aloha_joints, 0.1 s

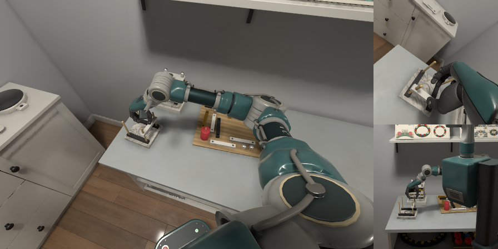R joints 55 41 -62 102 60 -62 9, 557 -50 157, 0 0 -100, 70 71 0, 30, tips 15 24 124, 23 69 125, 7 69 125, -10 40 66, -21 39 60. Torso joints 761. Base. Head -26 54. Camera 120 -36 673, 53 -26 -81, -44 -90 0
[0.958, 0.715, -1.078, 1.788, 1.041, -1.079, 0.154, 0.32, 0.015, 0.024, 0.124, 0.023, 0.069, 0.125, 0.007, 0.069, 0.125, -0.010, 0.040, 0.066, -0.021, 0.039, 0.060, 0.761, 0.000, 0.000, 0.000, -0.459, 0.936]

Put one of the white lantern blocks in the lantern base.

[0.929, 0.705, -1.090, 1.756, 1.028, -1.048, 0.136, 0.32, 0.015, 0.023, 0.124, 0.023, 0.069, 0.125, 0.006, 0.070, 0.125, -0.010, 0.040, 0.066, -0.021, 0.039, 0.060, 0.761, 0.000, 0.000, 0.000, -0.459, 0.936]
